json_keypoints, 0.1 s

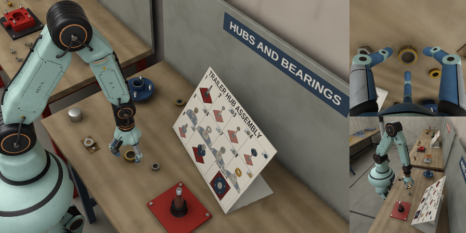R 313 -86 34, 1 0 -100, 0 100 0, 74, tips 0 -45 146, 39 23 146, -39 22 147. Base. Camera -95 -913 1242, 40 54 -75, 80 -60 -1
{"arm": {"points": [312.8, -85.9, 154.0, 313.7, -133.1, 34.1, 313.2, -39.1, 33.9], "thumb": [0.0, -44.7, 146.3], "index": [39.2, 22.5, 146.4], "middle": [-39.1, 22.3, 146.7]}, "base": [0.0, 0.0, 0.000]}

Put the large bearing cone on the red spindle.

{"arm": {"points": [311.9, -85.3, 141.4, 312.9, -128.5, 21.4, 312.5, -42.5, 21.3], "thumb": [0.0, -39.9, 146.3], "index": [35.2, 20.6, 146.4], "middle": [-34.7, 20.4, 146.7]}}
